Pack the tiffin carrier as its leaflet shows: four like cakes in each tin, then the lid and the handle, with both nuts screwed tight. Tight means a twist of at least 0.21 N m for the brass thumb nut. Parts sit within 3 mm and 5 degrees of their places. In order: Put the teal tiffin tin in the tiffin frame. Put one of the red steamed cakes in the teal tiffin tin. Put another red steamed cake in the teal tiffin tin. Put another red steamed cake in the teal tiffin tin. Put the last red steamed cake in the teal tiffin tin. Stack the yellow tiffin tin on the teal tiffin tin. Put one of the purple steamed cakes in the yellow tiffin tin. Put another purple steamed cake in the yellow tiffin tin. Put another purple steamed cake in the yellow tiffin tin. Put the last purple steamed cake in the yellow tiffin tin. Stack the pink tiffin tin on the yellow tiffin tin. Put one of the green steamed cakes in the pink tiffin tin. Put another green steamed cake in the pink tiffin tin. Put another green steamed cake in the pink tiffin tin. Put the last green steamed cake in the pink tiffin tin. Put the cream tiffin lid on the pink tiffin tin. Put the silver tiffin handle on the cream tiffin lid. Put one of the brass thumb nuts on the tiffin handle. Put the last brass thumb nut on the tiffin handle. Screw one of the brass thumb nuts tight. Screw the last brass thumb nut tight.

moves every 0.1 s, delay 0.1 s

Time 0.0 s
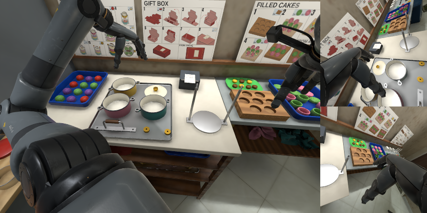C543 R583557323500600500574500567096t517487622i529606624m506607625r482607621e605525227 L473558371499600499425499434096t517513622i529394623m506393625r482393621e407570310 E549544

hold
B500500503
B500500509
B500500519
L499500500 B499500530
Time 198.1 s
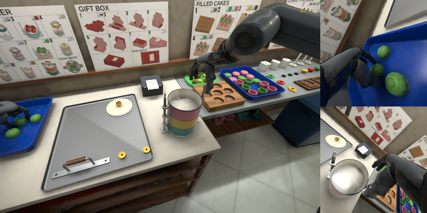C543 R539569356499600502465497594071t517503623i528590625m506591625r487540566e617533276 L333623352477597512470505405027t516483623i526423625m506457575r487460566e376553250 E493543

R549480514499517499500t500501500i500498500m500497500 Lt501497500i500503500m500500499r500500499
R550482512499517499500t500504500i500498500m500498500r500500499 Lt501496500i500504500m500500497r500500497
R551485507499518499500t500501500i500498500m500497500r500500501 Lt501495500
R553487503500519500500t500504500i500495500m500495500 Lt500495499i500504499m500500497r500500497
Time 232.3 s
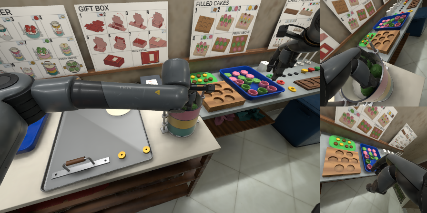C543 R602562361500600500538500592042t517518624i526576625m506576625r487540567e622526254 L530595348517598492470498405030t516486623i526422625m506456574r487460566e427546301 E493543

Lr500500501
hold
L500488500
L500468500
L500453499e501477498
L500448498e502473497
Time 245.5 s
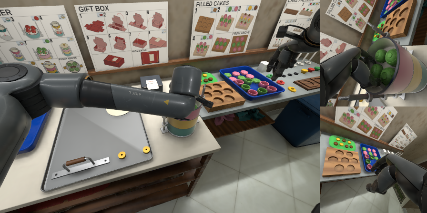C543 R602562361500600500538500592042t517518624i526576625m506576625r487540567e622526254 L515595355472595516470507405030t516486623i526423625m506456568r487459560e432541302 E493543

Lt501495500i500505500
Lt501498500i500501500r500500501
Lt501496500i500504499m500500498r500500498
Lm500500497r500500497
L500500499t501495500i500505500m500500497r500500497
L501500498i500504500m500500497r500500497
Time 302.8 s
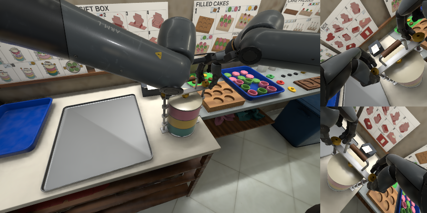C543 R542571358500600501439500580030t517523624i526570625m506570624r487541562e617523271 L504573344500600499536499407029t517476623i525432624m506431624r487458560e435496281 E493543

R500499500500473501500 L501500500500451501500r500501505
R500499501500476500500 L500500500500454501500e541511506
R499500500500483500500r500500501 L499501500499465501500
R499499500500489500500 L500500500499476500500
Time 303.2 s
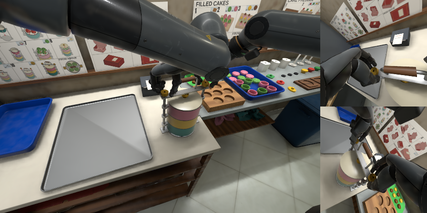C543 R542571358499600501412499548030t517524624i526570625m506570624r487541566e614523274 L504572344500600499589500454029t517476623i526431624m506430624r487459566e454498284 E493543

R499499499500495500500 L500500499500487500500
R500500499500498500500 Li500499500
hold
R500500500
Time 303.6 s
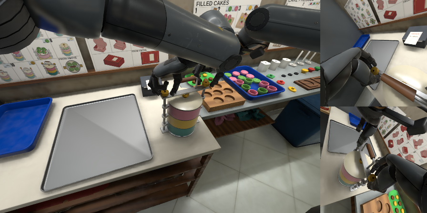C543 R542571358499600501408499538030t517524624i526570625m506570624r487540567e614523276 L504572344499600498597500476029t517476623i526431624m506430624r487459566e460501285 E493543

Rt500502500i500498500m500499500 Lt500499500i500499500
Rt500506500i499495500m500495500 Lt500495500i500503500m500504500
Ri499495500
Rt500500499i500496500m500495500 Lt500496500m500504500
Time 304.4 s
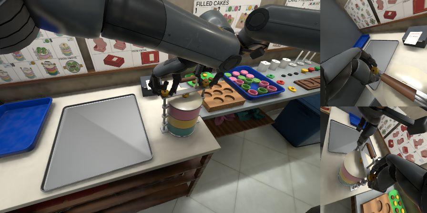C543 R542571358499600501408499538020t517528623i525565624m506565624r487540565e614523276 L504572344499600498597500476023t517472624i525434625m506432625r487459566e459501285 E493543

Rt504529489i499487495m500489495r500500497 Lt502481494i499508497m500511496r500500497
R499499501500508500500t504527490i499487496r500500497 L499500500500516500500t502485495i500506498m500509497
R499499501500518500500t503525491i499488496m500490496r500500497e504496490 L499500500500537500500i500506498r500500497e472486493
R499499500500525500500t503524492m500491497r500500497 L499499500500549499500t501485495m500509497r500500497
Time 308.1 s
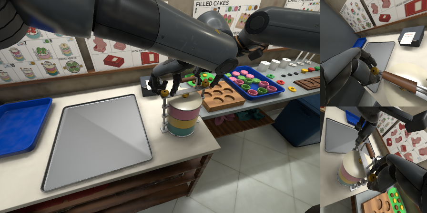C543 R542571358499600502409499541030t517523624i526570625m506570624r487540566e614522275 L504572344500600498595500470030t516476624i526430625m506430625r487459565e457500285 E493543

hold
hold
hold
Rt500502500i500497500m500499501 Lt500497500i500502500m500502500
Rt500505500i499494500m500496501 Lt500494500i500504500m500505500
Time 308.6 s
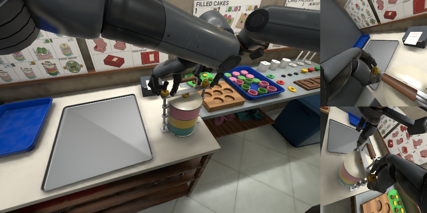C543 R542571358499600502408499539029t517524624i526569625m506570624r487540566e614522276 L504572344500600498597500476029t516476624i526431624m506431625r487460566e459501286 E493543

Rm500495500 Li500504500m500505500
Rt500502500m500495500 L500500500i500504500m500504500
Rt501510497i500495498m500496498r500500499 Lt501491497i500503499m500503498r500500499
Rt502520493i499490496m500492496r500500497 Lt502482494i499508498m500507497r500500497
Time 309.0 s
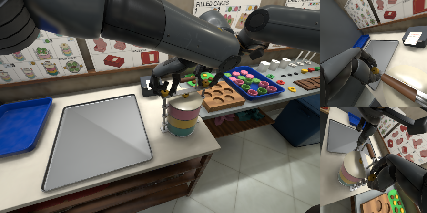C543 R542571358499600502408499539021t517527624i525565625m506565625r487540566e614522275 L504572344500600498597500476021t516471624i525434625m506434625r487460566e459501286 E493543

Rt502524492i499488496m500491495 L500500500500502500500t502480493i499509497m500508496
R499499500500509500500t502522493i499489497m500492497r500500497 L500499500500520500500r500500497
R499499500500520500500t503523492i499487496m500491496r500500497 L499499500500541500500i499510497m500510496r500500497e470485491
R499499500500526499500t503522493m500491497r500500497 L499499500500551499500t503481494r500500497
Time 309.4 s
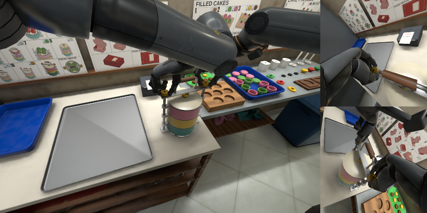C543 R542571358499600501412499548019t516529623i525564624m506564624r487540563e614522275 L504573344499600498590500456019t516469623i525434624m506434624r487460563e457500285 E493543

R500499500500527500500t503521494i499488497r500500497 L500499500500552499500r500500497e453490491
R500500501500532500500t503519494m500492497r500500497 L500499500500553499500
R500499501500537500500t503518495i499490497m500493497 L501499499500552500500r500499497
R499500500500542500500t503515496i499491497m500494498r500501498 L501499499501545500500e457507494
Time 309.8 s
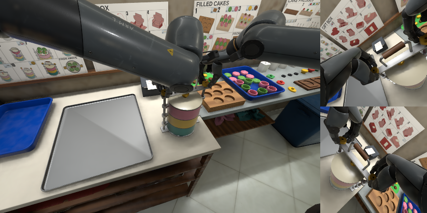C543 R542571358500600501448499586019t516529623i525564625m506564624r487540559e617523270 L504573344498600499522499402018t517469623i525434624m506435624r487460559e432497281 E493543

R500500501500546500500t503512497i499493498m500496499 L501499499500538499500t502483495i499509498m500509497
R500500500500550500500r500501499e487491520 L501499499500532499500r500499499
R500500501500552500500t502511497r500501499 L501499500500527499500t502484495i499508498m500508497
R500500501500548500500m500496498r500501499 L501499500500522500500t502484495r500498499
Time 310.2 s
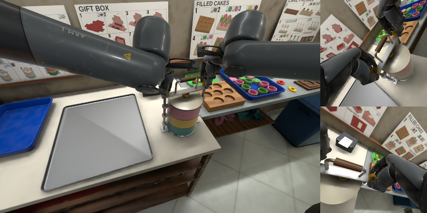C543 R542571358499600500509500600020t517528623i525565625m506564624r487541557e614521274 L504573344499600500476499403019t516470623i525435624m506435624r487458557e421500279 E493543

R500500500500541499500r500501499e475488529 L501499500500517500500t502486496i500506498m500507498
R500500500500527499500t502512497 L502499500500510499500m500506498
R500500500500512499500t502513497 Lt501486496
Rt503514496i499492497m500495498 Lt501487496i500505499
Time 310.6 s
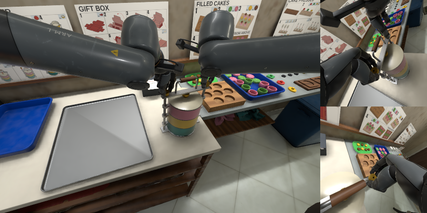C543 R542571359500600501556499583020t516528623i525564625m506564624r486543556e606517285 L504573344499600500456500410019t516470623i525435624m506435624r486457556e416503279 E493543

hold
Rt503513497i499493498 Lt502488497m500505498
R500499500499498500500t501506499i500497500m500498500 L501499500t501494499i500502499m500502499
R501499500500495500500t499500500i500500501m500501500 L501499500499499500500t501500500i500499500m500499500
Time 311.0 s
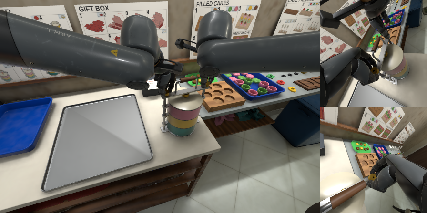C543 R542571359500600501557499582020t517528623i525565625m506564624r486543556e605517286 L504573344499600500456500410020t516471623i525435624m506435624r486457556e416503279 E493543

R501500499500487500500t500499500i500501500m500501500 L501499501499495500500t500501500
R500500499500477500500t500498500i500501500m500502500 L501500500500490500500t500501500i500498500m500498500e509493499
R500501499499464501500t500498500i500502500m500502500 L501500500500482501500t500501500i500497500m500498500
R501501499499454501500t500497500i500503500m500503500 L501500500500476501500t500502500i500497500m500497500
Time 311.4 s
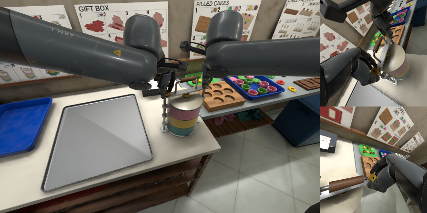C543 R542571358500600500533499594024t516526623i525566625m506567624r486543556e608518282 L504573344499600500466499406024t516474624i525433624m506433624r486457556e417502279 E493543

R501500499500450501500t500498500 L500501500500471500500i500499500
R501499499500450501500i500503500r500499503 L500501500500469500500m500498500e528489502
R501499500501453501500m500501500r500498506 L500500501500464501500t501501500r500501503
R500499500501459501500r500497507 L500500501500458501500i500499500r500501505
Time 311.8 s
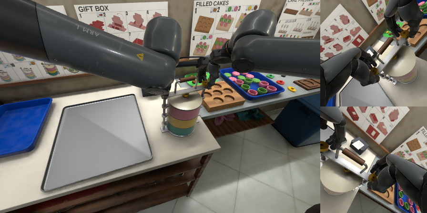C543 R542571358500600500461500592029t516524623i526570625m506569624r487542558e616523272 L504573344499600499509499400028t516475624i525432624m506431624r486457556e426498280 E493543

R501500500500465501500i500500499r500499506 L500500501500453500500r500501505e546496505
R500500500500468500500r500500504e495496507 L500500501500449500500r500501505
R500500500500472500500 L500500500499450501500r500501505
R500499500500477500500r500500502 L500500499499454501500r500501504
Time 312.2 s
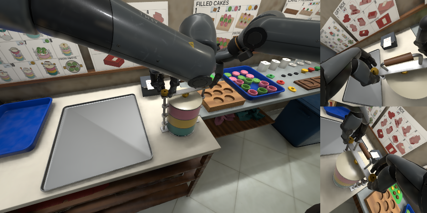C543 R542571358500600502420499560029t516524623i526570624m506570624r487540565e616522272 L504572345500600499573499431029t516476624i526431624m506430625r487459563e445496282 E493543

R499500499499482500500 L499501500499463501500r500501503
R499500500500488500500 L499501500500475501500
R500500500500494500500 L499500499500486501500e513503501
hold
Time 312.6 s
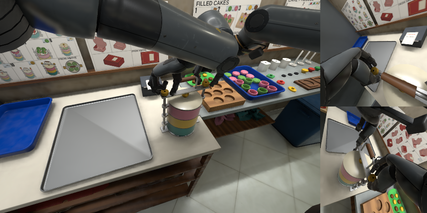C543 R542571358499600502408499540029t516524623i526570624m506570624r487540567e614522275 L504572344500600499596500473029t516476624i526431624m506430625r487460567e458501285 E493543

hold
L500500500
Ri500501500 Lt500499500i500499500
Rt501505500i500496500m500495500 Lt500494500i500504500m500505500
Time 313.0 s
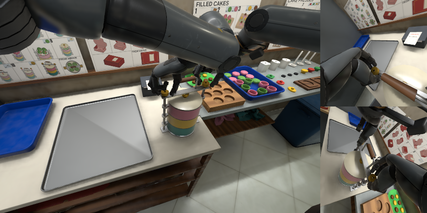C543 R542571358499600501408499539029t516524623i526570624m506570624r487540567e614522276 L504573344499600498597500475029t516476624i526431624m506430625r487460567e460501285 E493543

hold
Rm500495500 Lm500505500
Rt500499500i500496500m500499500 Lt501498499i500499500m500501500
Rt501509498i500497499m500496498r500500499 Lt501488497i500505499m500505498r500500498
Rt501516496i500495499m500493497r500500497 Lt502478493i499510497m500509496r500500497
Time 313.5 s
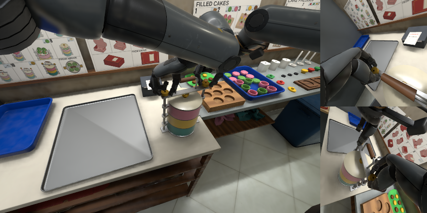C543 R542571358499600501408499539022t517526624i525565624m506566625r487540567e614522275 L504573344499600498597500475022t517472624i525433624m506434625r487460567e460501285 E493543

Rt501515496 Lt503476492i499511497m500510496r500500497
Rt502516495i500494498m500493497r500500497 Lm500511496r500500497
R499500500500506500500t502516495i499493498m500492497r500500497 L499499500500513499500t503480493m500510496r500500497
R499500500500517500500t502515495r500500497 L499499500500535499500t503481494i499510498r500500497
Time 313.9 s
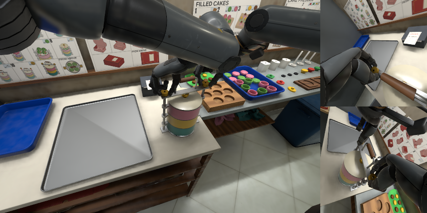C543 R542571358499600501409499541019t517529623i525565624m506565624r487540563e614522275 L504573344499600498596500473019t516470623i525434624m506435624r487460563e460501285 E493543

R499499500500524500500i500494499r500500497 L500499500500549500500t502482495i499509498m500509497r500500497e461486491
R499500500500527500500t501514496r500500497 L500499500500553500500t502483495m500508497
R499500500500531500500t502516495i499493498 L500499500500553499500t502485496i499508498r500499497e450495492
R499500501500535500500t502518494i499492497m500491496r500501498 L500499500500552499500t502486496i500506498m500506498
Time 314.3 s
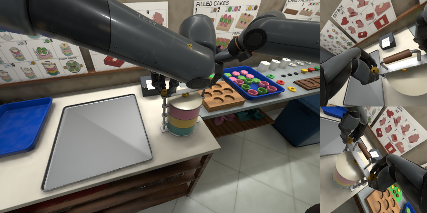C543 R542571358500600501429499571019t516529623i525565624m506565624r487540559e616523272 L504573344498600498554500416019t516470624i525434625m506435624r487460559e444496283 E493543

R499500501500541500500t503520493m500490496 L500499499500548499500t501488496i500505498m500505498
R499500501500545500500t503521493i499491497m500489496r500501499 L501499500500540499500t501489497i500505499m500504498r500499499e463509495
R499500501500549500500t503522493i499490497r500501499e488491518 L501499500500534499500t501490497
R500500501500552500500 L501499500500529500500t501486497i500506499m500506498r500499499
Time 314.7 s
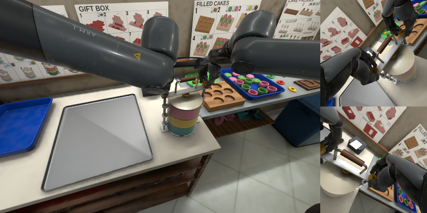C543 R542571358500600500484500599018t516530623i525564624m506564624r487541558e616522272 L504573344498600499490499400020t516471623i525434624m506435624r487458557e425498280 E493543

R500500501500550499500 L501499500500524500500t502486496
R500500501500544499500t503520494i499491498r500501499 L501499500500518499500
R500499500500532499500 L501499500500512499500t502487496m500505498
R500499500500516500500t503518495i499493498m500490497 Lt501489497i500505498
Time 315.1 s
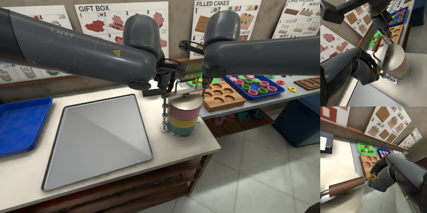C543 R542571358500600501550499586018t516530623i525564624m506565624r486543556e608518283 L504573344499600500458500409020t517471624i525434625m506436624r486457556e417503279 E493543

Rt503516495m500491497 Lm500504498
Rt503515496i500494498 Li500504499
Rt502512497i500496499m500493498 Lt501486496i500505499m500505498
R500500500499499500500t501506499i500498500m500496499 Lt501492498i500503499m500503499
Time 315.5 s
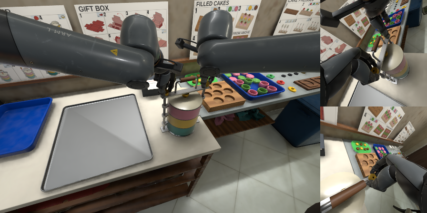C543 R542571358499600501557499582019t516529623i525564624m506565625r486543556e605517286 L504573344499600500456500410020t516471624i525434624m506435624r486457556e416503279 E493543

R500500500499497500500t500501500i500499500m500499500 Lt500499500i500501500m500501500
R501500500500490500500t500499500i500501500m500501500e505499493 L502499501500497500500t500501500i500499500m500499500
R500500499500479500500m500502500 L502500501500491500500t500501500i500498500m500498500
R500500499500468500500t500499500i500502500m500502500 L501500500499485500500t501501500i500497500m500497500
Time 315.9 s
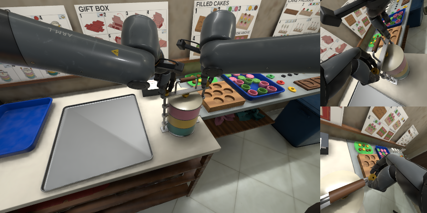C543 R542571359500600500548500588022t516527624i525566624m506566625r486543556e606517285 L505573344499600500458500409024t516474624i525434624m506435625r486457556e416503279 E493543

R501501499500457500500t500498500i500503500m500502500 L501500500499478500500t501501500i500497500m500497500e517490500
R501500499500450501500t500497500m500503500 L501500500500472500500t501502500m500497500
R502500499500449501500 L500501500500469501500i500501500
R502500500500452501500t500498500r500499503 L500501501500465501500i500501500r500501503e532490503
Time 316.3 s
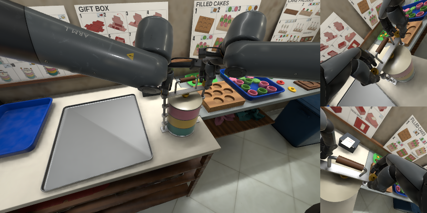C543 R542571358500600500484500599027t516525624i525568624m506569625r486543556e614521274 L505573344499600499493499400029t517476624i526431624m506431625r486457556e422500280 E493543

R500499500500458501500i500501500r500498506 L500500501500460500500i500499500r500501505
R500499500500463501500r500497507 L499500501500455501500i500499500r500501505e545493504
R500500500500467501500i500501500m500500499r500499506 L499500501499451501500i500499500r500501506
R500500500500471500500r500500504 L500500500499449501500r500501505
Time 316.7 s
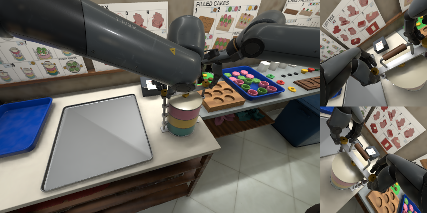C543 R542571358500600501430499571029t516524624i526569625m506570625r487540563e616523271 L504573345499600499552499415030t517476624i526431624m506430625r487459561e438496282 E493543

R501500500500475500500r500500503 L500501500500452501500r500501504e545509506
R500500500500480500500e495497508 L500501500500460501500
R499499500500487500500 L500500499500471501500
R499499499500493500500 L499500499499483500500
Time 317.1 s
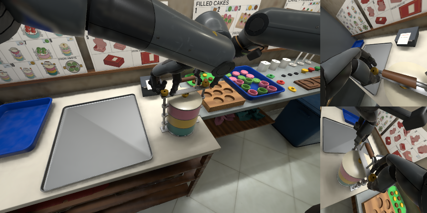C543 R542571358499600501410499544030t516524624i526570625m506570624r487540566e614522274 L504572345500600499594500465030t517476624i526430624m506430625r487460566e456499284 E493543

R500500499500497500500 L499500499499493500500
R500500500 L500500499500498500500
L500500500
hold
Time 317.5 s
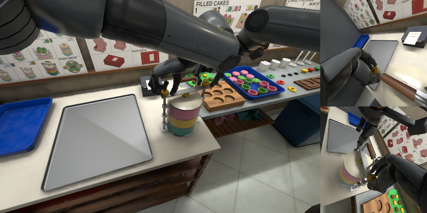C543 R542571358499600501408499540030t516524624i526570625m506570624r487540567e614522275 L504573345500600498597500475030t517476624i526430624m506430625r487460566e460501285 E493543

Rt501505500i500496500m500496500 Lt500494500i500503500m500505500
Rt501506500 Li500504500
Ri500495500m500496500 Li500504500m500505500
Rt500502499i500499500m500501500 Lt500497499i500499500m500501499
Rt501510497i500497499m500497499r500500499 Lt501488497i500504499m500505498r500500499
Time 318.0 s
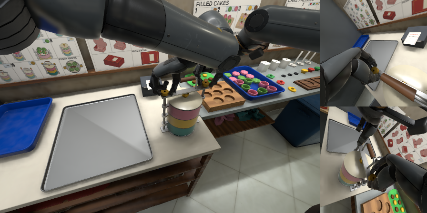C543 R542571358499600501408499540022t517527624i525566625m506566624r487540567e614522275 L504573345500600498597500475022t517472624i525433625m506434625r487460566e459501286 E493543

Rt502519494i499493498m500493497r500500497 Lt502481494i499508498m500509496r500500497
R499499500500504500500m500492497 L499499500500508500500t502480493i499509497m500511496
R499499500500513500500t502521493i499491497m500491497r500500497 L499499500500529500500i499509498r500500497
R499499500500522500500t502522492m500490496r500500497 L499499500500546500500t502482494r500500497e464485492
R499499500500526499500t502523492i499489496m500489496r500500497 L499499499500552499500t501483495i499507498r500500497
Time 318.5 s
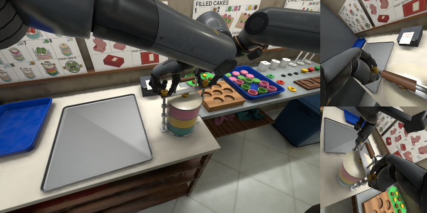C543 R542571358499600501412499548018t517530623i525564624m506566624r487540563e614522274 L504573345499600498590500457019t517469623i525434624m506434624r487460563e455499285 E493543

R499499501500529500500t503524492m500488496r500500497 L500499500500552499500t502481494i499508498r500500497e452493491
R499499501500534500500t503523492i499489497r500500497 L500499500500552500500t501482495i499507498m500509497r500500497
R499499501500539500500t503522492i499491497m500490496 L500499499501551500500t501483495i500506498
R499499501500544500500t503520493m500490496r500501498 L500499500500543499500t501484495r500499498e457509495
